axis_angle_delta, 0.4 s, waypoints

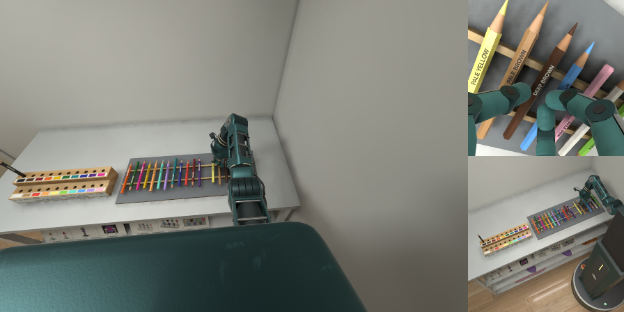R 50 550 50, 14 -1 -99, 99 -1 14, 13, tips 0 -26 152, 8 4 153, -8 5 153. Base. Head 85 52. Camera 37 75 717, 5 61 -79, 100 -9 0

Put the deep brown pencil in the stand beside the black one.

position: 0.2 0.0 -1.6; rotation: 0.99 -0.12 0.08 0.1; gripper: 1.2; thumb: 0.0 -0.1 0.0; index: 0.0 0.0 0.0; middle: 0.1 0.0 0.0
base: 0.0 0.0 0.0
head: -0.1 0.0
